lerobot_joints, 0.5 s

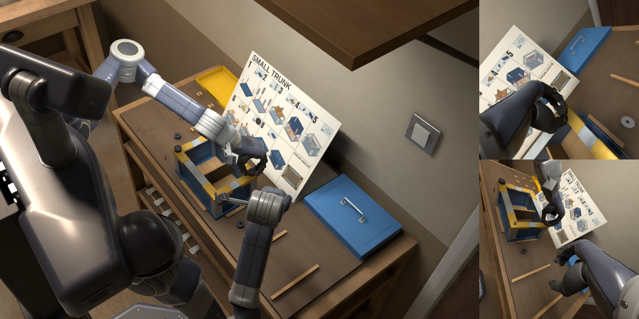R joints 52 38 -56 123 50 -99 -3, 412 -148 218, 0 0 -100, 77 63 0, 34, tips 15 22 124, 23 71 126, 7 72 125, -10 40 66, -21 39 59. L joints 31 85 -106 98 49 -54 62, 518 50 137, -1 1 -100, -93 36 1, 15, tips 16 -31 124, 25 -62 126, 6 -60 124, -10 -41 64, -21 -39 58. Torso joints 653. Base. Camera -33 -646 1222, 38 53 -76, 81 -59 0
{"right_j1.pos": 51.6, "right_j2.pos": 38.1, "right_j3.pos": -55.5, "right_j4.pos": 122.9, "right_j5.pos": 49.7, "right_j6.pos": -98.8, "right_j7.pos": -3.0, "right_grip.pos": 35, "right_thumb_x.pos": 14.9, "right_thumb_y.pos": 22.4, "right_thumb_z.pos": 124.1, "right_index_x.pos": 23.5, "right_index_y.pos": 70.8, "right_index_z.pos": 125.7, "right_middle_x.pos": 6.8, "right_middle_y.pos": 71.6, "right_middle_z.pos": 125.4, "right_ring_x.pos": -9.9, "right_ring_y.pos": 40.2, "right_ring_z.pos": 65.8, "right_little_x.pos": -21.1, "right_little_y.pos": 39.3, "right_little_z.pos": 59.3, "left_j1.pos": 30.8, "left_j2.pos": 84.8, "left_j3.pos": -105.8, "left_j4.pos": 97.6, "left_j5.pos": 49.2, "left_j6.pos": -53.8, "left_j7.pos": 62.3, "left_grip.pos": 16, "left_thumb_x.pos": 16.2, "left_thumb_y.pos": -31.3, "left_thumb_z.pos": 123.8, "left_index_x.pos": 24.6, "left_index_y.pos": -62.1, "left_index_z.pos": 125.6, "left_middle_x.pos": 5.9, "left_middle_y.pos": -60.3, "left_middle_z.pos": 124.5, "left_ring_x.pos": -9.7, "left_ring_y.pos": -40.6, "left_ring_z.pos": 63.6, "left_little_x.pos": -20.8, "left_little_y.pos": -38.9, "left_little_z.pos": 57.6, "t1.pos": 652.8, "forward.pos": 0.0, "left.pos": 0.0, "turn_left.pos": 0.0}

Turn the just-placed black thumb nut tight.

{"right_j1.pos": 51.9, "right_j2.pos": 37.5, "right_j3.pos": -56.0, "right_j4.pos": 122.9, "right_j5.pos": 49.3, "right_j6.pos": -98.6, "right_j7.pos": -3.4, "right_grip.pos": 36, "right_thumb_x.pos": 15.0, "right_thumb_y.pos": 22.0, "right_thumb_z.pos": 124.9, "right_index_x.pos": 23.5, "right_index_y.pos": 70.8, "right_index_z.pos": 125.7, "right_middle_x.pos": 6.8, "right_middle_y.pos": 71.6, "right_middle_z.pos": 125.4, "right_ring_x.pos": -10.0, "right_ring_y.pos": 40.2, "right_ring_z.pos": 65.3, "right_little_x.pos": -21.7, "right_little_y.pos": 39.3, "right_little_z.pos": 58.6, "left_j1.pos": 34.5, "left_j2.pos": 87.6, "left_j3.pos": -107.9, "left_j4.pos": 88.0, "left_j5.pos": 91.4, "left_j6.pos": -35.6, "left_j7.pos": -5.4, "left_grip.pos": 0, "left_thumb_x.pos": 17.6, "left_thumb_y.pos": -56.7, "left_thumb_z.pos": 114.2, "left_index_x.pos": 21.5, "left_index_y.pos": -44.8, "left_index_z.pos": 119.9, "left_middle_x.pos": 5.2, "left_middle_y.pos": -48.4, "left_middle_z.pos": 119.6, "left_ring_x.pos": -9.6, "left_ring_y.pos": -40.4, "left_ring_z.pos": 58.1, "left_little_x.pos": -20.4, "left_little_y.pos": -39.0, "left_little_z.pos": 53.1, "t1.pos": 655.3, "forward.pos": -0.1, "left.pos": 0.1, "turn_left.pos": 0.0}
